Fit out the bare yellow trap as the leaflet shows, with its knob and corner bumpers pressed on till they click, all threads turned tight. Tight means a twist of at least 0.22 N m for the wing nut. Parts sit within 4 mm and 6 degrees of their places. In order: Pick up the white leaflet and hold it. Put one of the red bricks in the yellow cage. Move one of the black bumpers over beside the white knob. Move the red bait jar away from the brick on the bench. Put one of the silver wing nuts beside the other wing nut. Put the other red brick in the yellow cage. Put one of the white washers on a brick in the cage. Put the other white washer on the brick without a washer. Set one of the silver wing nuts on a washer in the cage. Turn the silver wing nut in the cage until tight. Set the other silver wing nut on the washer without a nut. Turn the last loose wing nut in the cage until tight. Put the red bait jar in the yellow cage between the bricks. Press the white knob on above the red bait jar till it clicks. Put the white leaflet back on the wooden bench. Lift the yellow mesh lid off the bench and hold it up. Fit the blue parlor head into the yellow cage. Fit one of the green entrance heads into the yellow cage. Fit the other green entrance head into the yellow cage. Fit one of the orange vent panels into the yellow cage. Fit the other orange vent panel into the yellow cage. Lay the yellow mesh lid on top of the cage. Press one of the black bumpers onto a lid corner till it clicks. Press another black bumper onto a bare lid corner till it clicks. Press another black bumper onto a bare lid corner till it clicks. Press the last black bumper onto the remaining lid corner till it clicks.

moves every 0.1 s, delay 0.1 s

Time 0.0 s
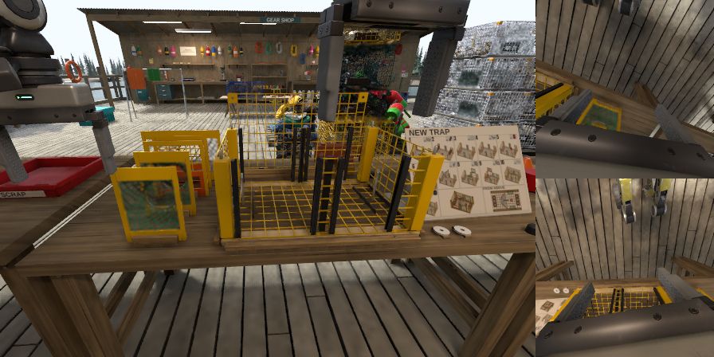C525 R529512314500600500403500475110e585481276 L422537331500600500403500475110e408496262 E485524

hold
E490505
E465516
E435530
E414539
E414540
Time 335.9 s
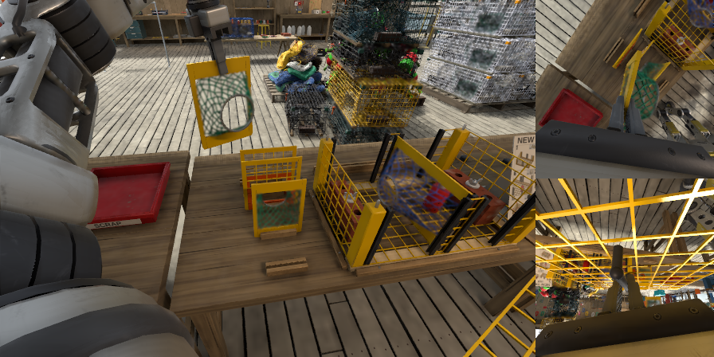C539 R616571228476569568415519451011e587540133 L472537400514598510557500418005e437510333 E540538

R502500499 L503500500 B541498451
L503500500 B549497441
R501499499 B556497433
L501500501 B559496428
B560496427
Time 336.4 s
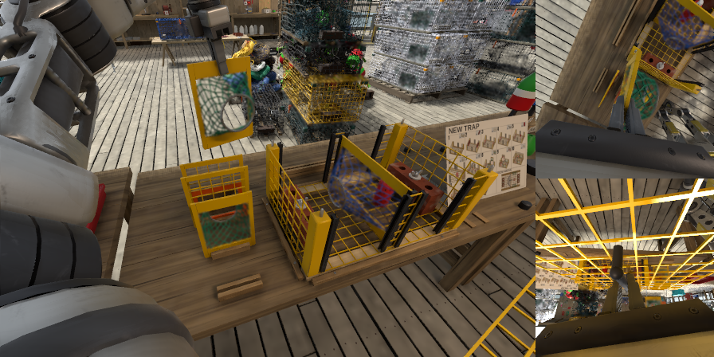C539 R616571228476569568415519451011e586540133 L472538400514598510557500418005e443510336 E540538

L501499499 B558496429
B554496434
B548497443
B538498454
B527499467
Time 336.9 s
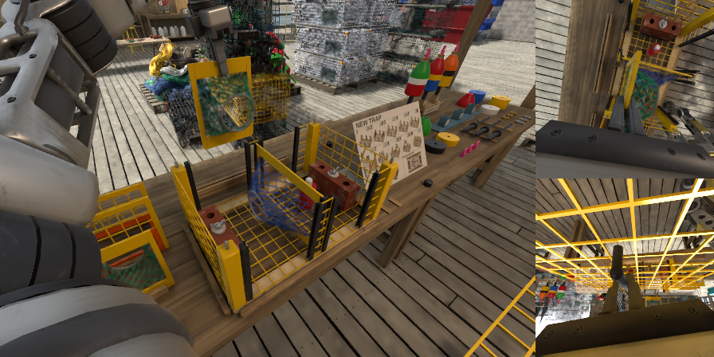C539 R616571228476569568415519451011e586540132 L472538400514599510557500418005e440509334 E540538

R498498499 L496498498 B515500481
B508500495
R498498500 L496499499 B512500504
B527500508
B542500510
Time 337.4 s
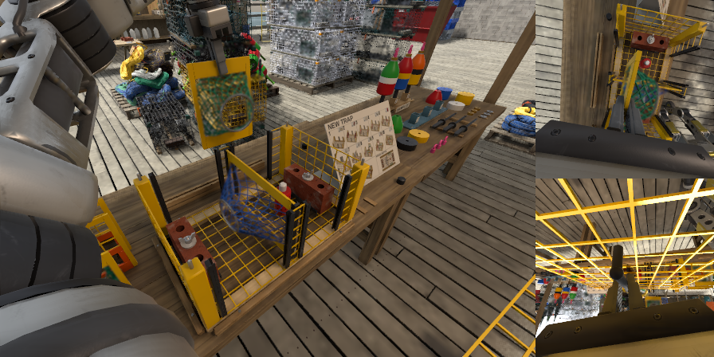C538 R616571228476569568415519451011e587540134 L472537400514598511557500418005e438510333 E540538

B553501512
B558501513
B556501513
R500498500 B550500511
B539500509
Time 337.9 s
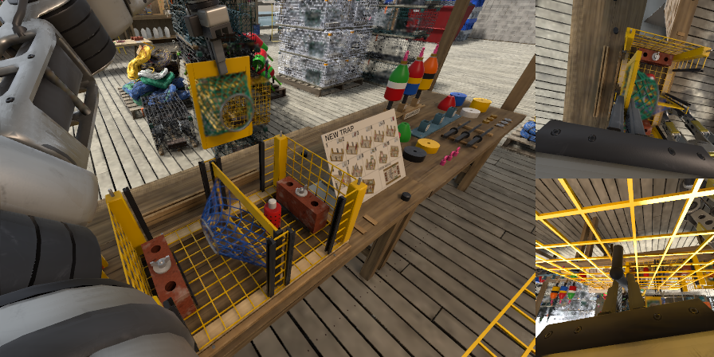C539 R616571228476569568415519450011e588539135 L471538399514599510557500418005e438510334 E540538

B524500506
B509500502
L497498497
hold
hold
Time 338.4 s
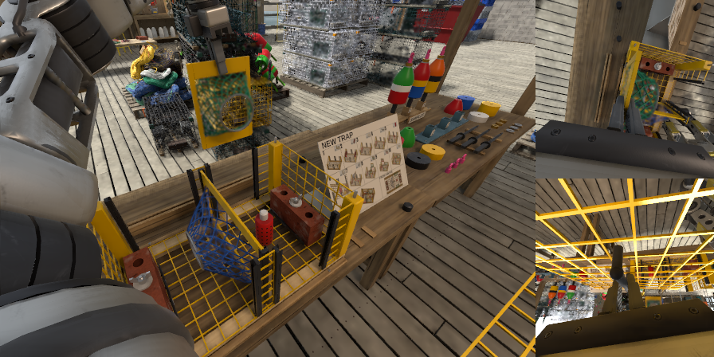C539 R616571229476569568415519451011e587540133 L471537399514598510557500418005e437510332 E540538

hold
hold
hold
L501507500
L503516500
